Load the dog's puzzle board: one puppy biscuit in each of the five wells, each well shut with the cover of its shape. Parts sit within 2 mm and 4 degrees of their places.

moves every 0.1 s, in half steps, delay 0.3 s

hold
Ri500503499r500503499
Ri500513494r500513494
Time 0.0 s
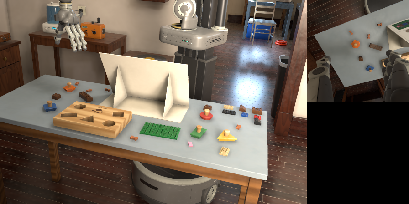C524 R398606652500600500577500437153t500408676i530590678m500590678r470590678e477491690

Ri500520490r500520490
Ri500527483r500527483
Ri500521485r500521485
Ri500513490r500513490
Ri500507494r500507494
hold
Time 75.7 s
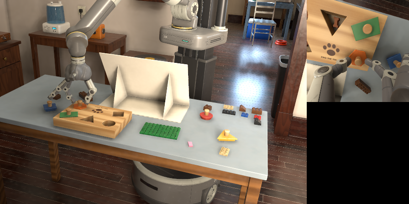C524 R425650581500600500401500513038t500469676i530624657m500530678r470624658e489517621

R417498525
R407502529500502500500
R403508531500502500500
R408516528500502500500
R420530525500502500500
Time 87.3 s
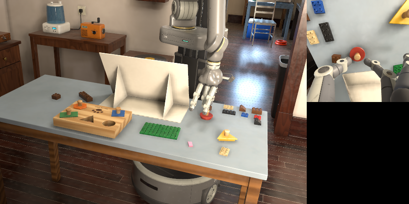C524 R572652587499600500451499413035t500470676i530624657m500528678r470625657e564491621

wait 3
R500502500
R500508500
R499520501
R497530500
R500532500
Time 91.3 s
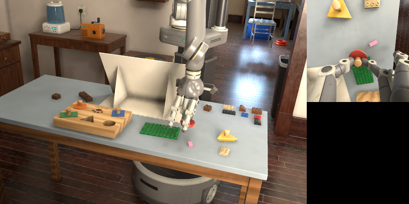C524 R545648543500600500451500413017t500478675i530606671m500518678r470606671e545504607

R408500502
R407500507
R405500511
R404498512
R404498512
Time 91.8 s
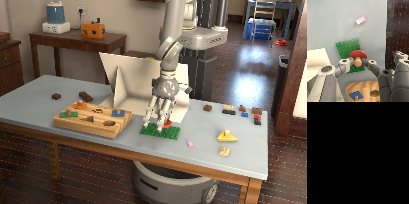C524 R518648541500600500451500413017t500478675i530606671m500518678r470606671e532507607

R405500514
R405500514
R405500511
R407500507
R411500502
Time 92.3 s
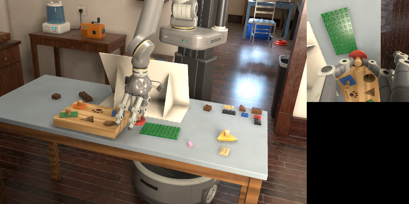C524 R491648544500600500451500413017t500478675i530606671m500518678r470606671e517509609

R422500499
R436498496
R459500496
R480500497
R494500497
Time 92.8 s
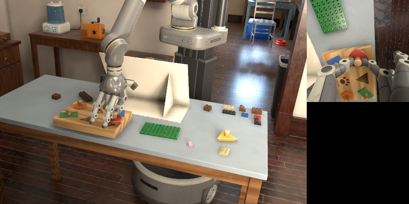C524 R469648545500600500451500413017t500478675i530606671m500518678r470606671e504515612

hold
hold
hold
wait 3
R500502500
R500506500
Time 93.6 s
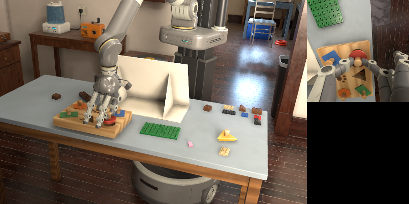C524 R463648545500600500451500413017t500478675i530606671m500518678r470606671e501518612

R501514501
R501518501
R500520500
R500516500
R500510500
R500504500
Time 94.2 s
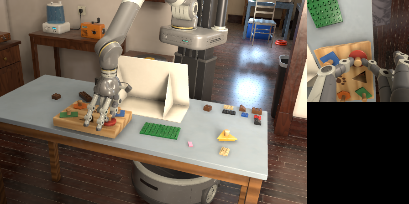C524 R463652545500600500451500413017t500478675i530606671m500518678r470606671e501519611

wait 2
R500502500t500502500m500497499
R500500500t500500501m500499500
Rt500498500m500502500
Rt500497500m500503500
Rt500495500m500504500
Rt500492500i500505497m500508500r500505497
Rt500491500i500511492r500511492
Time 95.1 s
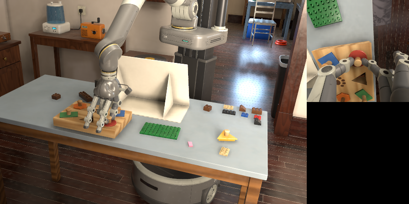C524 R463653545500600500451500413019t500477676i530606671m500519678r470606671e501521610

Rt500492500i500514490m500506500r500513491
R500496500t500498500i500512491m500504500r500511491
R500490500t500501500i500507494m500503500r500508494
R506478500i500503497m500501500r500505496
R520464500t500502500i500503498m500499500
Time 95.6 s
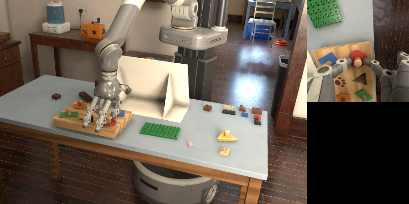C524 R463654545500600500451500413035t500468675i530616664m500527678r470616664e501521610

R541460498i500503497r500501499
R566470498i500503497
R585486496i500502498
R595494495r500502498
R599498496r500503497
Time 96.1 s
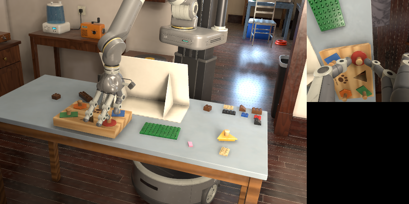C524 R468647544500600500451499413036t500470675i530623659m500528678r470624657e504515612

R600500498
R600500498
R599500496
R599500496r500504496
R599500496
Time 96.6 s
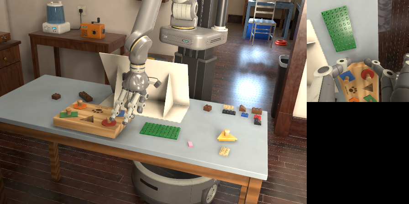C524 R494645543499600500451499413035t500470675i530625657m500528678r470622659e518507611

R598500498
R598500498
R599500496
R599498496
R599498496
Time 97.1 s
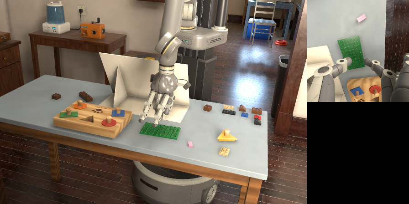C524 R521645542499600500451500413035t500470675i530625657m500528678r470622659e533503609

R599500496
R599500496
R599500496
R598502498
R598508498
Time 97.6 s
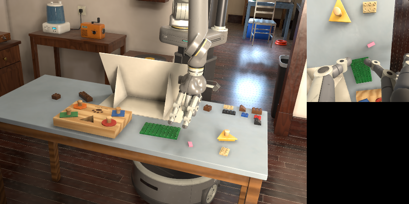C524 R549645541499600500451500413035t500470675i530625657m500528678r470622659e548503608

R595516498
R582532499
R561536498
R535528498
R516514498
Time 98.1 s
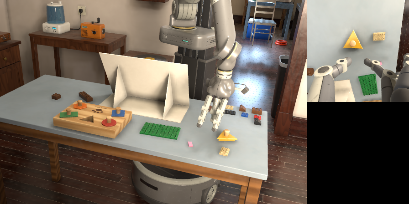C524 R576647540499600500451500413035t500470675i530625657m500528678r470622659e563506608

R504504499
R501502501
hold
hold
hold
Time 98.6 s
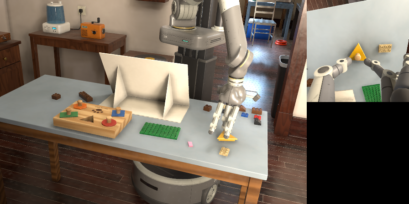C524 R586653540499600500451500413035t500470675i530625657m500528678r470622659e569512606

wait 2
R499502499
R499508499
R499520501
R499530501
R500532500
R500526500
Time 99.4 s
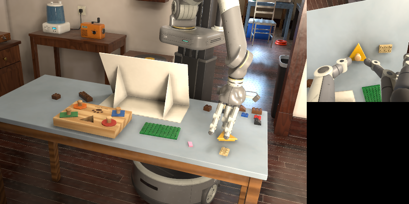C524 R586654540500600500451500413035t500470675i530625657m500528678r470622659e569513605

R500514500
R500506500
hold
hold
hold
